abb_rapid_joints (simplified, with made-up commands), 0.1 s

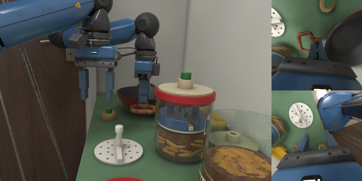R joints -19 -22 133 0 -111 -51, 278 -147 122, 0 0 -100, -94 34 0, 54. L joints -38 15 88 0 -102 12, 431 -58 82, 0 0 -100, 44 90 0, 8. Torso joints 723. Base. Camera 239 -651 252, 26 94 -23, 96 -26 3
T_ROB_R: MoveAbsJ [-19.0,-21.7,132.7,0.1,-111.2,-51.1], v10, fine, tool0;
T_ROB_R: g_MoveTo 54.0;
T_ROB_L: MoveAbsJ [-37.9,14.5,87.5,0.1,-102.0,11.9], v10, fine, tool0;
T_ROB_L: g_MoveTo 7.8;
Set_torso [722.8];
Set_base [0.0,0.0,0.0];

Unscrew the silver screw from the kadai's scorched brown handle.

T_ROB_L: MoveAbsJ [-37.9,14.5,87.7,0.1,-102.1,37.9], v10, fine, tool0;
T_ROB_L: g_MoveTo 5.1;
Set_base [0.2,0.0,0.0];
